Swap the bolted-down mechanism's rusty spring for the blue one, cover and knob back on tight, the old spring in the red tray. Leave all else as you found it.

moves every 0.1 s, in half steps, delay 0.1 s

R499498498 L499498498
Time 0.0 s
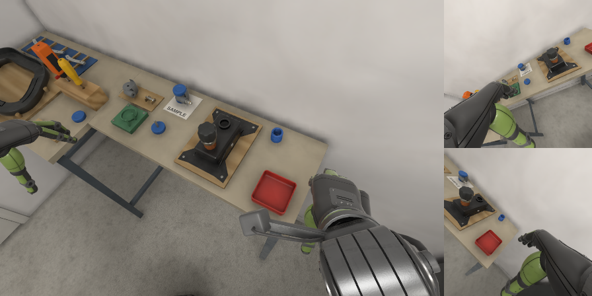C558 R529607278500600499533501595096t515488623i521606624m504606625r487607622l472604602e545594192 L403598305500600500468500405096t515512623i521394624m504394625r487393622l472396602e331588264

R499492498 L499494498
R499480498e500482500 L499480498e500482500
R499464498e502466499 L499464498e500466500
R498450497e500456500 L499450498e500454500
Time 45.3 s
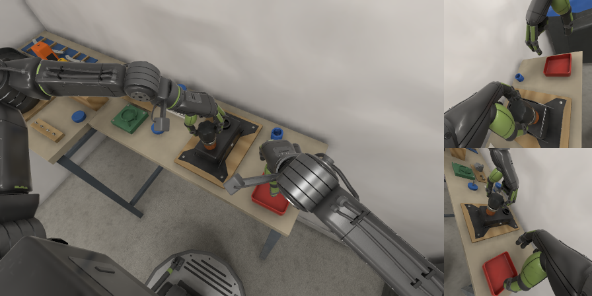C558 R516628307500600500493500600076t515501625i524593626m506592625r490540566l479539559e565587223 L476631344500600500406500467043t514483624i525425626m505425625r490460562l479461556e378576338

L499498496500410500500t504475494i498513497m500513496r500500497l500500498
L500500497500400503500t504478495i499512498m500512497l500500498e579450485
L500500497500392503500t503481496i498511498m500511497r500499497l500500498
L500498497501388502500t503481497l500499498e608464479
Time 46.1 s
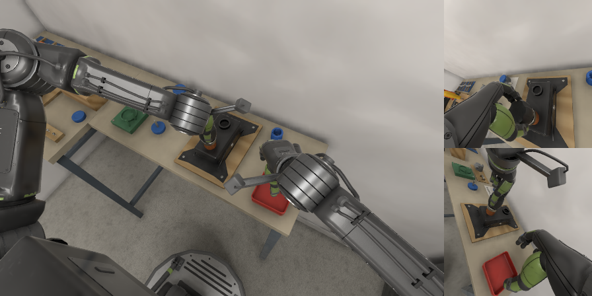C558 R516628307500600500493500600076t515501625i524593626m506592625r490540566l479539559e565587223 L476631345501600501537500407044t514484624i524425625m505425625r490459557l479459551e415561329

L502498496498386501500t504471493m500514496e579526482
L502498496498384501500
L502498496498394501500t505472494e558522482
L502500496499408498500
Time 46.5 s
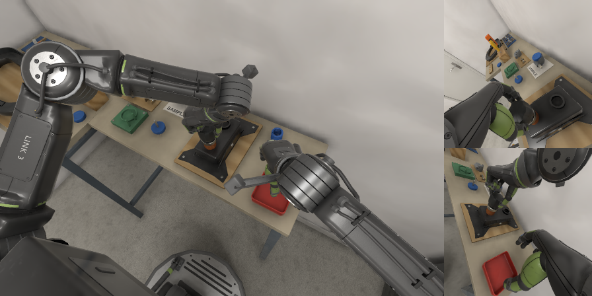C558 R516628307500600500493500600076t515501625i524593626m506592625r490540566l479539559e565587223 L476631345500600501590500456043t514484624i524425625m505425625r490458556l478458551e427565327

L502500496499430498500t504474494m501513496e529510488
L500500497497450500500e527494477
L500496497499470498500t504476495i498513498m500513497e523482472
L500490497499486498500
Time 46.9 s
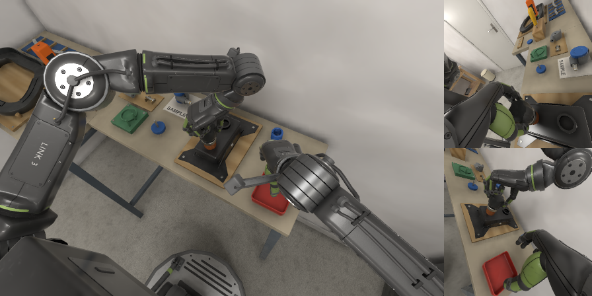C558 R516628307500600500493500600076t515501625i524593626m506592625r490540566l479539559e565587223 L476631344499600501600501509043t515483624i524425625m506425625r490458556l478458551e434566323

L500488497t503477495
Lm500512496
L500496497
Lt502478496m501512497
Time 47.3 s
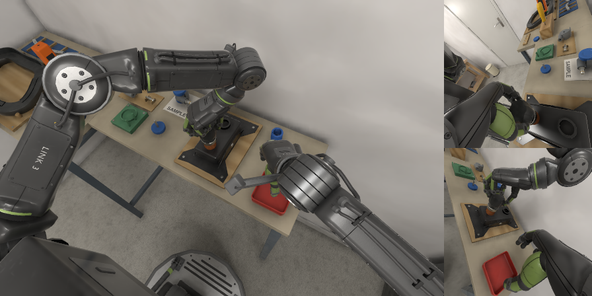C558 R516628307500600500493500600076t515501625i524593626m506592625r490540566l479539559e565587223 L476630344499600501599501516044t516483624i524424626m505425625r490458556l478458551e435565321

hold
L500488497t501477495
L499470498
L485466507499514498500e480488507
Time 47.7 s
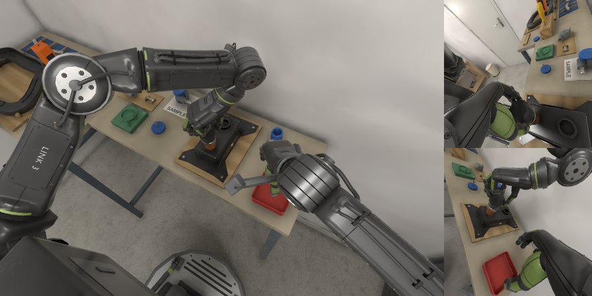C558 R516628307500600500493500600076t515501625i524593626m506592625r490540566l479539559e565587223 L476629344499600501599501516044t516484625i524424626m506425625r490458556l478458551e435564321

L464484523499542498500
L445504537499566498500
L434514543499576498500t501478496i499512498
L433518544498576501500
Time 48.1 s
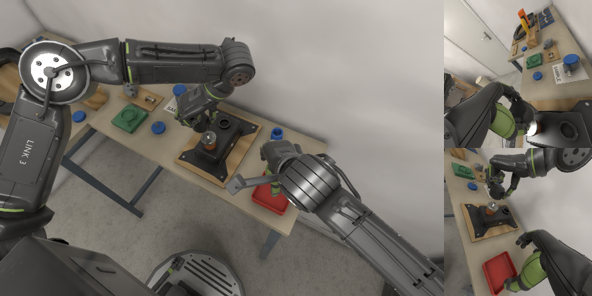C558 R516628307500600500493500600076t515501625i524593626m506592625r490540566l479539559e565587223 L470626349500600501599500488044t516484624i524425626m506425626r490458556l478458551e426560324

L439524542498576501500e416482516
L444534540500578500500e409502526
L451544534500576500500e399530539
L457556529500576500500e397558546
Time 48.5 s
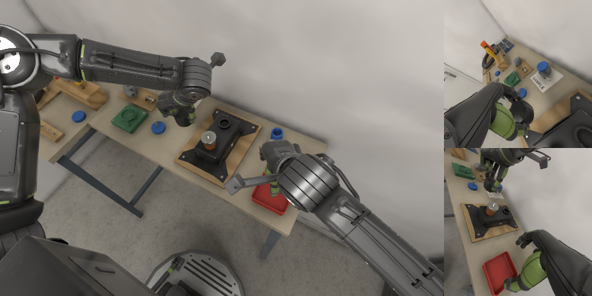C558 R516628307500600500493500600076t515501625i524593626m506592625r490540566l479539559e565587223 L457632359500600500577500436044t516484625i525425626m506425626r490458556l478458551e407557329

L467570523500576500500e405572542
L476576518502574499500e412576533
L480570514502566499500e423570521
L487558509502550499500e442556513
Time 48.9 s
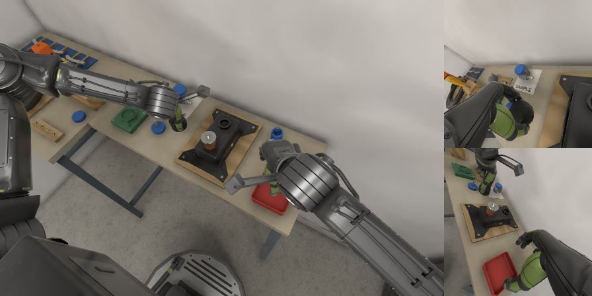C558 R516628308500600500493500600076t515501625i524593626m506592625r490540566l479539559e565587223 L450647364500600500530500404044t516484625i525425626m506425626r490458556l478458551e386571337

L493540504502526499500e471540509
L497526500e491530508
L499522498500500500500e498526507
L499518498e500520506
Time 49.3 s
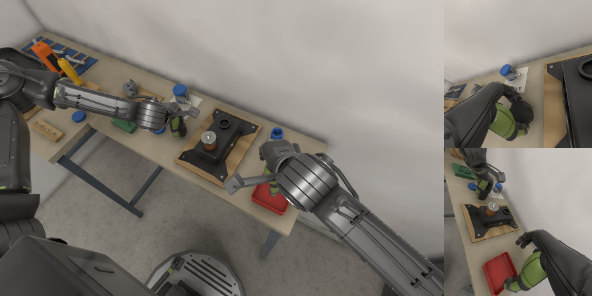C558 R516628307500600500493500600076t515501625i524593626m506592625r490540566l479539559e565587223 L448657366500600500507500400044t516484625i525425626m506425626r490458556l478458551e378582340

hold
hold
hold
hold
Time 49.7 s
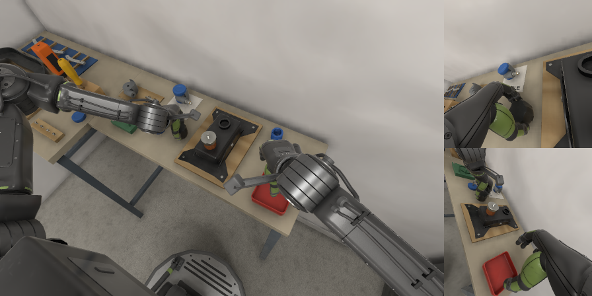C558 R516628307500600500493500600076t515501625i524593626m506592625r490540566l479539559e565587223 L448659366500600500507500400044t515484625i524425626m506426625r490458556l478458551e378583340

Lt501488498i499506499m500506498
Lt500499500i500501500m500501500
Lt500502500i500498500m500498500
Lt500504500i500496500m500496500
L499502498t500508500i500490500m500490500r500501502l500501501
Lt500519499i499479499m500479499r500501504l500501504
Lt500514500i499483500m500483500l501502506
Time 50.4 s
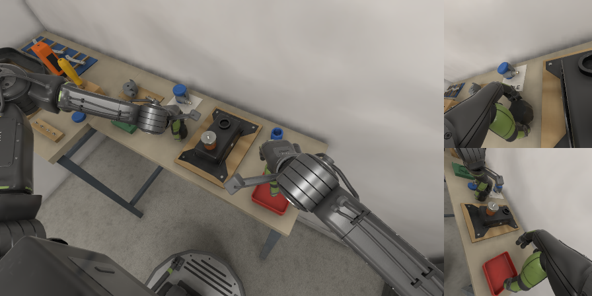C558 R516628308500600500493500600076t515501625i524593626m506592625r490540566l479539559e565587223 L448659366500600500507500400053t515489625i525421626m506421625r490458556l478458551e378583340

Lr500501506l500500504
Lt500501500i500498500l500500502
L499498498r500501505l500500502
L499486498500502500500r500500502
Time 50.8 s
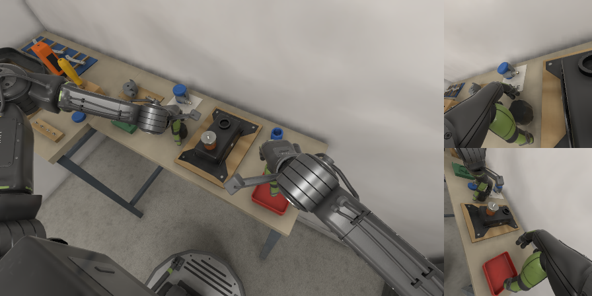C558 R516628307500600500493500600076t515501625i524593626m506592625r490540566l479539559e565587223 L448659366500600500507500400084t515503624i524404626m506404625r490459563l478460556e378583340

L499464498500506500500r500500502
L502438496500508500500l501500501
L508418491500512500500r500500501e487464485
L523414480500516500500l500500501e498458486
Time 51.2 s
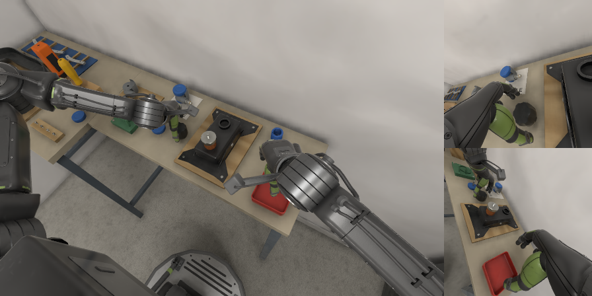C558 R516628308500600500493500600076t515501625i524593626m506592625r490540566l479539559e565587223 L448652366500600500503500400083t515502624i524404626m506404625r490460565l478460558e376581339

L540426463500520500500e515462490
L556440452500522500500l500501501
L564454445500522500500
L568464441500520500500
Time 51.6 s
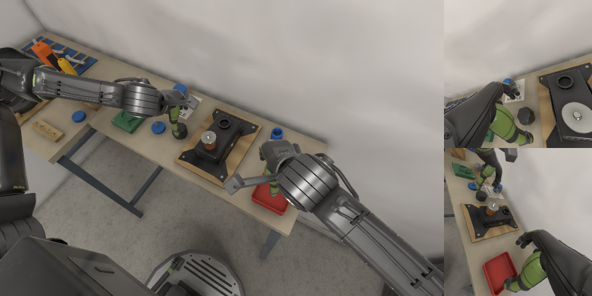C558 R516628307500600500493500600076t515501625i524593626m506592625r490540566l479539559e565587223 L456636359500600500489500401083t515502624i524404626m506404625r490460566l478460559e378572337

L571478442500520500500e564476498
L568490450500516500500e566482497
L553500463500512500500e553492497
L535504476
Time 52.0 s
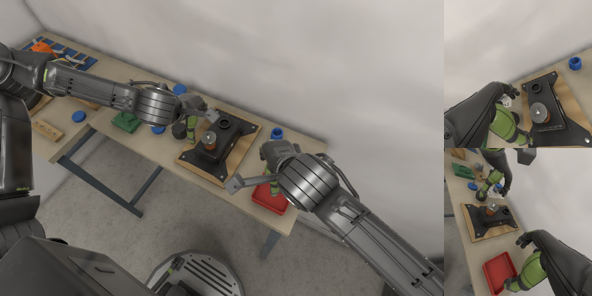C558 R516628307500600500493500600076t515501625i524593626m506592625r490540566l479539559e565587223 L471631348500600500475500403083t515502624i524404626m506404625r490460566l478461559e391567336

L515502487
L503500495
hold
L497498500500502500500
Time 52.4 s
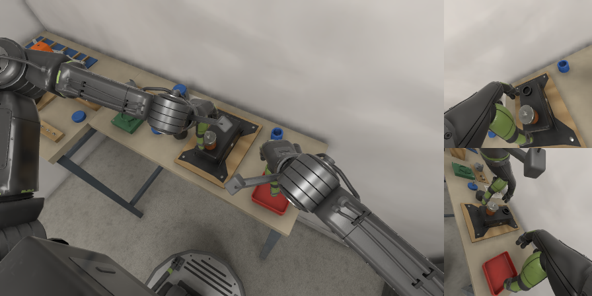C558 R516628307500600500493500600076t515501625i524593626m506592625r490540566l479539559e565587223 L476632344500600500473500404083t515502624i524404626m506404625r490460566l478461559e396567336

hold
hold
hold
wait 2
L497510500t500489500i500510500m500510500
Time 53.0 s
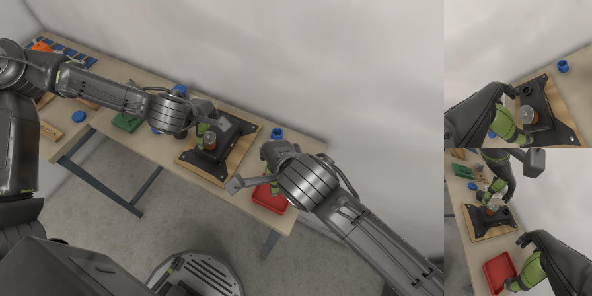C558 R516628307500600500493500600076t515501625i524593626m506592625r490540566l479539559e565587223 L476632344500600500472500404083t515502624i524404626m506404625r490460566l478461559e396567336

L497524500t500488500i500511500m500512500
L497530500t500488500i500511500m500512500
L496528498t500489500i500511500m500512500
L496522498t500490500i500511500m500512500
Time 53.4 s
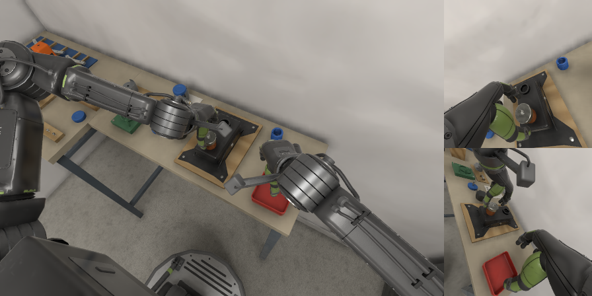C558 R516628307500600500493500600076t515501625i524593626m506592625r490540566l479539559e565587223 L476637345499600500472500404059t515490624i524415626m506416626r490460566l478461559e397569337

L499514498t500490500i500512500m500512500
Lt500491500i500506500m500506500
Lt500496500i500506500
Lt500494499i499504499m500504499
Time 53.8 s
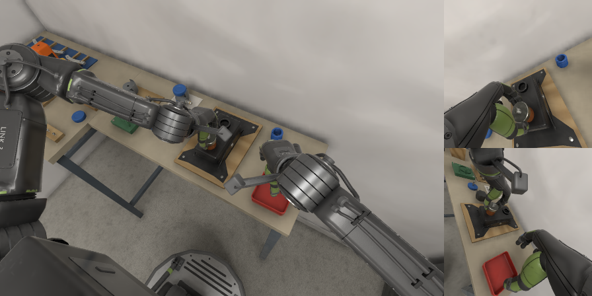C558 R516628307500600500493500600076t515501625i524593626m506592625r490540566l479539559e565587223 L476640344500600500472500404040t515482625i524426626m506427626r490460566l478461559e397571338

L497494500t502480495i498511497m500511496r500500498l501500498
L497474500t503466489i498517495m499518493r500500497
L496450501t503464488i498518495m499518493l501499497e487476490
L481444506502508499500t503463487i498520495m499520493r500500497e464478492
R494498500500502500500 L459452514500518500500r500500497l501499498e432490495
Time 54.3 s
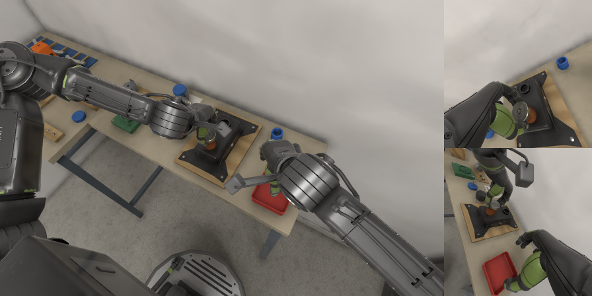C558 R516628308500600500493500600076t515501625i524593626m506592625r490540566l479539559e565587223 L476635345500600500472500404036t516480624i524428625m506429625r490460563l479461557e396569337

R477500517500506500500 L437466525499530498500t503466488m500518493l500500498e401510495
R457500536500510500500 L424478531499536498500t502469490i498517495m500516494r500500497l500500498e383526492
R441502554500514500500 L416484535500538500500t502473492i498515496m500514495l500500498e379536485
R433502563502516499500 L416484535500540500500t501476494i498513497m500513496r500499497l500499498e385542477
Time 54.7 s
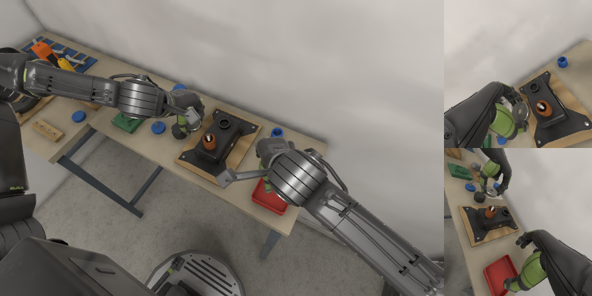C558 R512629311500600500497500600076t515501625i524593626m506592625r490540566l479539559e563585229 L464628349500600500454500411036t516480624i524428625m506429625r490460561l479460554e376570335

R431502564502518499500 L419484532500540500500t501478494i498512497m500512496r500499497l500499498e396544471
R430502563500520500500 L419484532500538500500t501479495i498511498m500511497l500499498e406546467
R431504561500518500500 L419484532500538500500t501480495r500499498e420546465
R433504563503518500500 L421484531501540502500t501478495l500499499
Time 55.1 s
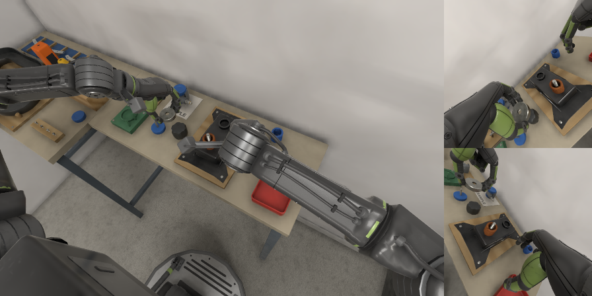C558 R497630325500600499510501599076t515501625i524593626m506592625r490540566l479539559e553581250 L447625357500600500430500428037t515481624i524428625m506429625r490459557l478459552e354580329

R431508561503518500500 L428484530501538502500t501476494i498513497m500512496r500499499
R433512557501516502500 L439486524500532500500t501475494m500513496r499498499
R448514544500512500500 L465490511500518500500i499514497
R465510530502510499500 L489494502t502474493m500513495
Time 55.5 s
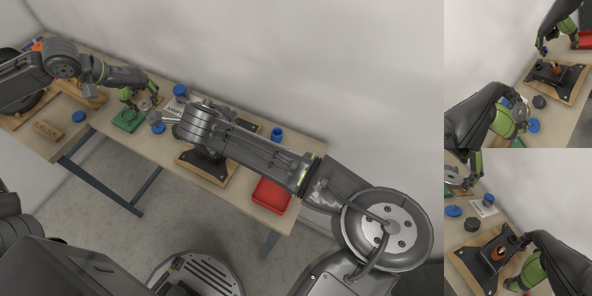C558 R481632341500600500524500597076t515501625i524593626m506592625r490540566l479539559e535581270 L429622364501600499413500451037t515481624i524428626m506429626r490457556l478458551e341589322

R483504514
R495500504501502502500 L505498496501500502500t502475494i498513497
R499500498
L500498497
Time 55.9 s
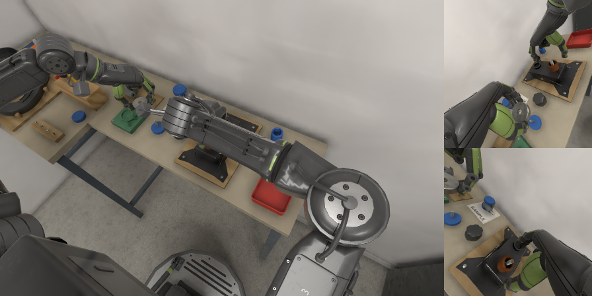C558 R477634344500600500528500596076t515501625i524593626m506592625r490540566l479539559e532582273 L429622364500600500412500452037t515481624i524429626m506429625r489457556l478458551e341588322

hold
Lt502476494i498512497m500512496
hold
hold
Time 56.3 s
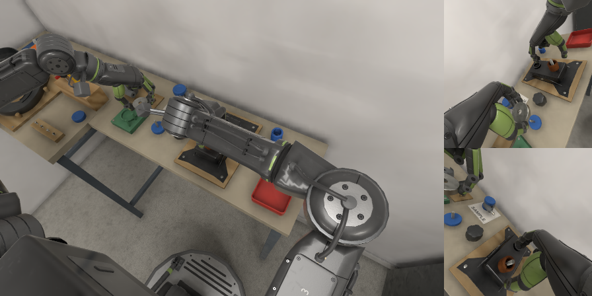C558 R477634344500600500528500596076t515501625i524593626m506592625r490540566l479539559e532582273 L429622364500600500412500452037t515481624i524429626m506429625r489457556l478458551e341589322

hold
hold
R503496495 L505496496
hold
hold
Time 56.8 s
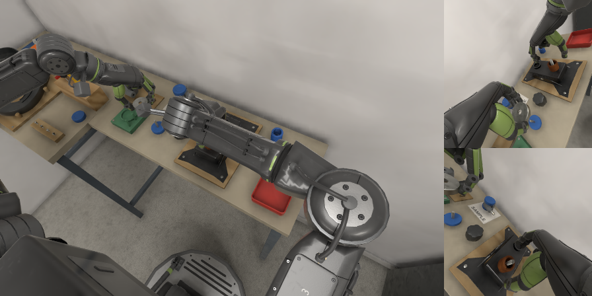C558 R477634344500600500528500596076t515501625i524593626m506592625r490540566l479539559e532582273 L429622364500600500412500452037t515481624i524429626m506429625r489457556l478458551e341588322

hold
R503514497t500505500i500495500m500494500e498502501
R503530497t500511500i500489500m500488500
R503540497t500511500i500489500m500488500
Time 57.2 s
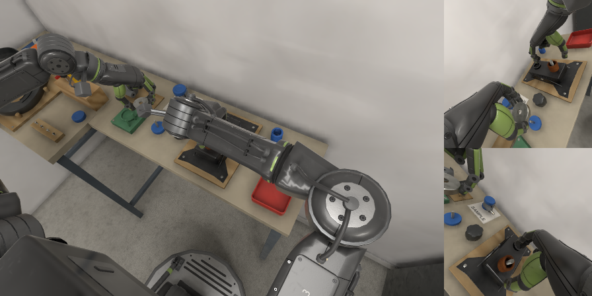C558 R478636344500600500528500596072t515503625i524590626m506589625r490540566l479539559e532583273 L430622364500600500412500452037t515481624i524429626m506429625r489457556l478458551e341588323

R503540497t500510500i500489500m500488500
R502530496t500510500i500488500m500488500
R500518497t500509500i500488500m500488500
R500508497t500509500i500488500m500490500
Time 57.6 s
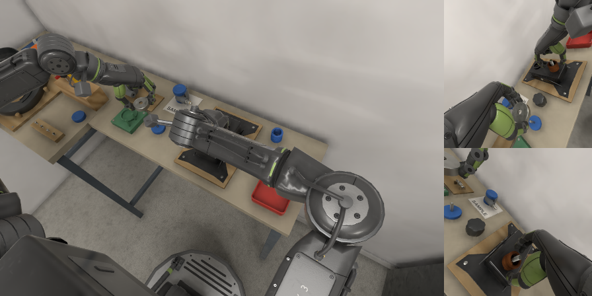C558 R478644344500600500528500596043t515516625i524575626m506574625r490540566l479539559e533586273 L430622364500600500412500452037t515481624i524429626m506429625r489457556l478458551e341588323

Rt500510500i500494500
Rt500502499i500498499m500499499
Rt501515496i499492497m500494497r500501498l500501499
Rt503528491i498485495m500487494r500500497l501500497
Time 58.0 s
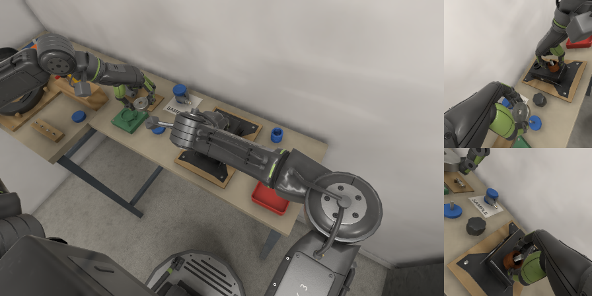C558 R478644344500600500528500596032t515522625i524569626m506567626r490540566l479539559e533587273 L430622364500600500412500452037t515481624i524429626m506429625r489457556l478458551e341588323

R500492497t504533488i497482495m500485494l501500497
R500468497t504533488i497481494r500500497l501501497
R500440497t504536486i497478493m499482493r500500497l501500497
R502416496t503532489i498480494m499484494l500500498e494452490
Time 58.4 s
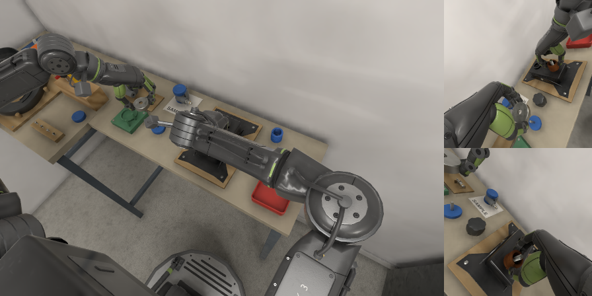C558 R478642344500600500528500596029t515524624i524569625m506566624r490540563l479539556e533586273 L430622364500600500412500452037t515481624i524429626m506429625r489457556l478458551e341588323

R509410489t502524493i498484496m499487496r500500497l500500498
R536438469t503526492l500500498
R567480446t503525492i498485496m500489496r500501497l500501498
R585504433t502523493i498486496m500490496l500501498
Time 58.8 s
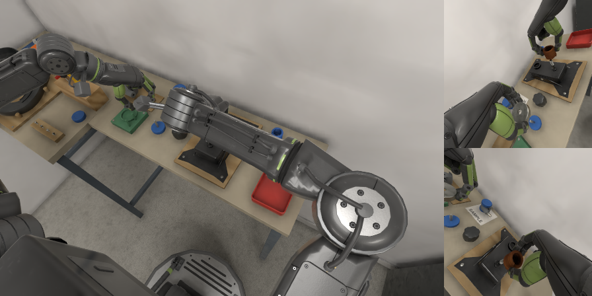C558 R481626341500600500528500596029t515523624i524568626m506565625r490540559l479540553e535577269 L429622364500600500412500452037t515481624i524429626m506429625r489457556l478458551e341588322

R586510432t502520495i498487497m500491497r500501498e572510428
R585512433t502518496l500501499e567510422
R580514434i498488497m500492497r499501499l500501499e562518418
R580526434i499489497e556526415
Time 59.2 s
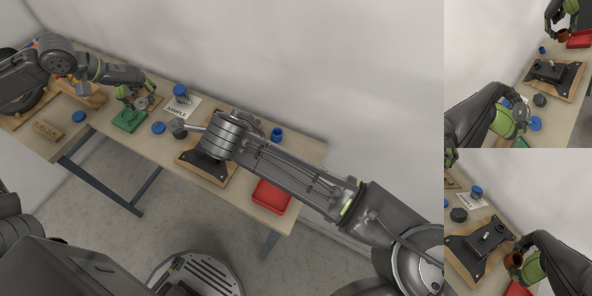C558 R499628327500600501528500596029t515522624i524568626m506565625r490541557l478541552e551579253 L430622364500600500412500452037t515481624i524429626m506429625r489457556l478458551e341588323

R576538438t502518495i499490497m500494497r499501499e549532416
R569554446t502519495r500502499e541538422
R560566454m500493497
R545562464t503523494i498487497m500491497
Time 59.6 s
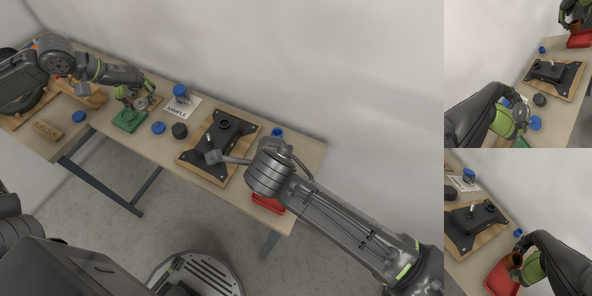C558 R515637314500600500528500596029t515522624i524568626m506565625r490542556l478541551e562586234 L430622364500600500412500452037t515481624i524429626m506429625r489457556l478458551e341588322

R530548474t503526492i498485496m500489496
R514526485t503527492
R505510493t503526492
Rt503525493
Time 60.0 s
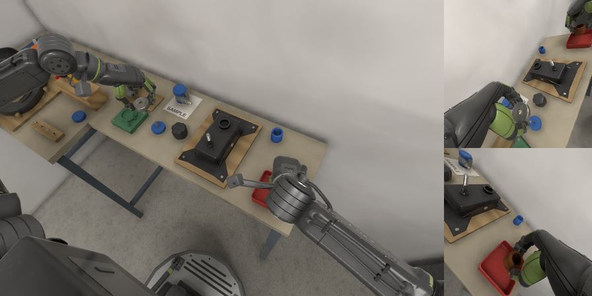C558 R522648308500600500528500596029t515523624i524568626m506565625r490543556l478541551e566593226 L430622364500600500412500452037t515481624i524429626m506429625r489457556l478458551e341588322

R502498499t503524493i498486495m499490496
Rt503523494i498487496m499491497
Rt503521494i498488496
Rm500492497
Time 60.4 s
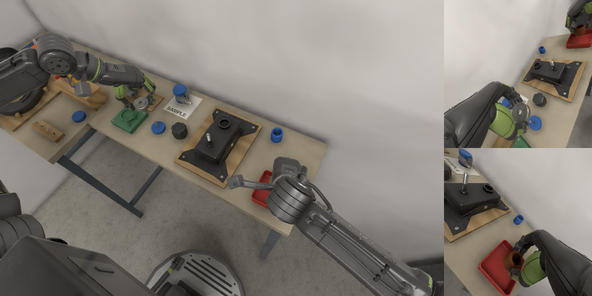C558 R523648308500600500528500596029t515522624i525568626m506565625r490543556l478541551e566593226 L430622364500600500412500452037t515481624i524429626m506429625r489457556l478458551e341588322

hold
Lt501475494i498513497m501511497
Rt502523493i498486496m500491496
hold
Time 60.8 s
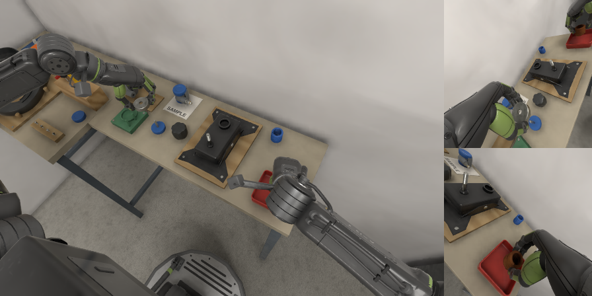C558 R523648308500600500528500596029t516522624i524568625m506565625r490543556l478541551e566593226 L430622364500600500412500452037t515481624i524429626m506429625r489457556l478458551e341588322

hold
Rt503525493 Lt502476494
R499498498m500490496
Ri497485496
Lt502477495i498512497
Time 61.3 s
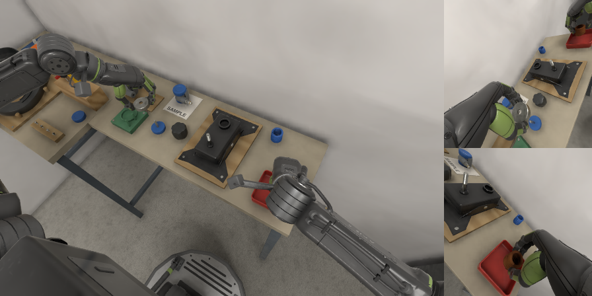C558 R523648309500600500528500596029t516522624i525568625m506565625r490543556l478541551e566593226 L430622364500600500412500452037t514481624i524429626m507429626r489457556l478458551e341588322

hold
hold
R500512497t502524494i498486496m500491497
R500526497
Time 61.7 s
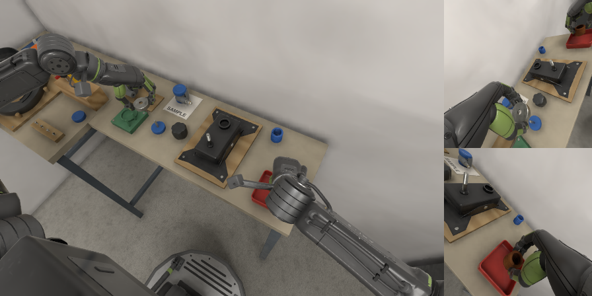C558 R523649309500600500528500596029t516522624i524568626m506565625r490543556l478541551e566593226 L430622364500600500412500452037t514481624i524429626m507429626r489457556l478458551e341588322

R500536497 Lt503476494m499511496
R500536497t502522494i498487496
R500530497
R499522498t502521495m499492497e501506502 Lt503474494i499513497m500512496
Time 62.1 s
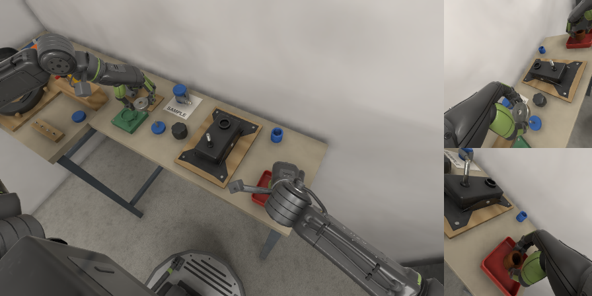C558 R523657308500600500528500596029t515522624i524568626m507565625r490543556l478541551e566598227 L430622364500600500412500452037t515481624i523429625m506429626r489457556l478458551e341588322

R499512498t502520495i498488497 Lt503473493
hold
Rt503522494
R500502497500500500500
